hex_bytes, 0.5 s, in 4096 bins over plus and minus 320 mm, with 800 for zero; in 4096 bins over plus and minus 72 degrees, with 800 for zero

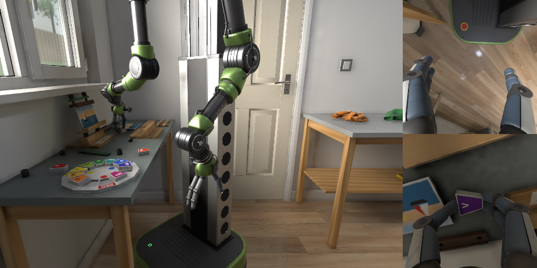R -485 315 1290, 0 100 -2, -16 -2 -99, 42, tips 0 -29 145, 12 30 147, -12 30 146. L 17 423 705, 0 100 0, 74 0 68, 126, tips 0 75 145, 12 -74 147, -12 -74 147. Base. Camera 1089, 0 26 96, 100 1 0

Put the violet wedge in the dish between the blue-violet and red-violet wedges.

8FE9EB6287FC7CE941C85800800800800800800800800800800800800800800800000800800800800800800800800800800800800
